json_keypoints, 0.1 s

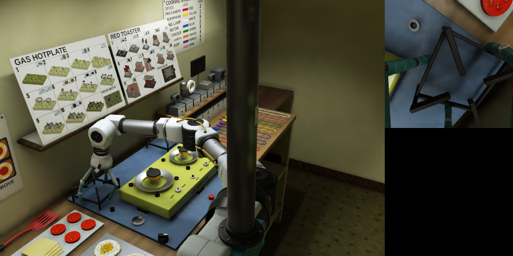R 727 -310 40, 15 2 -99, 99 5 15, 127, tips 0 -42 198, 72 40 200, -75 42 200. Base. Camera -211 496 914, 47 -76 -44, -85 -52 -1
{"arm": {"points": [709.1, -312.8, 158.8, 654.0, -313.7, 29.4, 799.2, -306.8, 51.0], "thumb": [0.0, -41.5, 198.3], "index": [72.4, 39.7, 200.4], "middle": [-74.8, 41.6, 200.0]}, "base": [0.0, 0.0, 0.000]}

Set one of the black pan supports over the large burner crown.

{"arm": {"points": [708.3, -312.8, 158.6, 661.0, -313.3, 30.3, 790.3, -307.2, 49.3], "thumb": [0.0, -33.6, 197.3], "index": [50.3, 30.0, 203.4], "middle": [-51.7, 30.2, 203.8]}, "base": [0.1, -0.1, 0.000]}
